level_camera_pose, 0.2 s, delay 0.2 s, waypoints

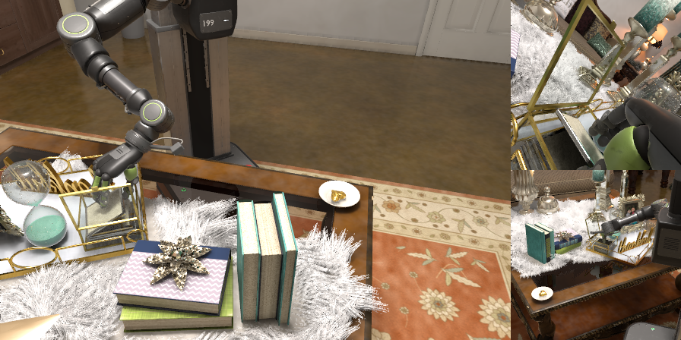R -316 593 678, -18 96 -20, -69 -27 -67, 39, tips 16 20 112, 26 76 114, 6 74 115, -12 47 60, -26 44 56. Camera 1221, 1 60 80, 100 -2 0
R421648420482596480431473433039t500500500i500500500m500500500r500500500l500500500

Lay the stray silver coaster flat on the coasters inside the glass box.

R425647421482597481431474433036t500504501i500499500r500500503l500500502
